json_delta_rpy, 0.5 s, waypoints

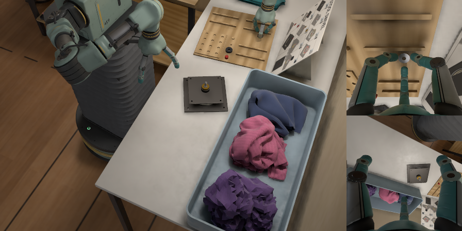R 443 -181 1117, 0 0 -100, 0 100 0, 142, tips 0 -82 147, 71 41 147, -71 41 147. L 614 482 816, 0 0 -100, 72 69 0, 32, tips 0 24 147, 20 -12 146, -21 -11 146. Base. Camera 987 -871 2110, -31 46 -83, 84 54 -2

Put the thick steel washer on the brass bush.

{"right": {"position": {"x": 0.0, "y": 0.0, "z": -0.1}}, "left": {"position": {"x": -0.8, "y": -1.7, "z": 0.9}, "grip": 0.23, "thumb": {"thumb_x": 0.0, "thumb_y": -0.2, "thumb_z": -0.1}, "index": {"index_x": 0.3, "index_y": -0.3, "index_z": 0.1}, "middle": {"middle_x": -0.4, "middle_y": -0.1, "middle_z": 0.1}}, "base": {"forward": 0.0, "left": -0.1, "turn_left": 0.0}}
